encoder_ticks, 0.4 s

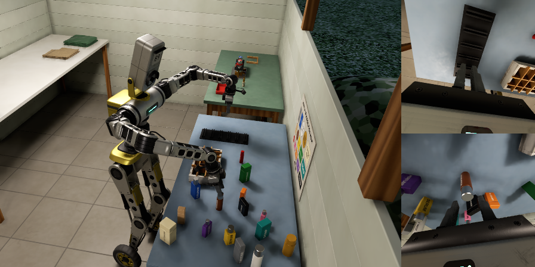R joints 106 32 -123 81 -83 51 -147, 589 -180 126, 33 8 -94, -25 97 0, 45. L joints 110 82 -103 97 -86 96 29, 389 460 196, 0 0 -100, 25 -97 0, 13. Torso joints 464. Base. Camera 924 -1293 1189, -32 78 -54, 91 41 5
3257,2407,645,2968,1105,2633,378,45,3300,2985,871,3156,1065,3140,2383,13,464,0,0,2048

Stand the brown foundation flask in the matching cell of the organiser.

3221,2399,638,2955,1082,2603,388,45,3300,2986,871,3156,1065,3140,2382,13,464,0,0,2048
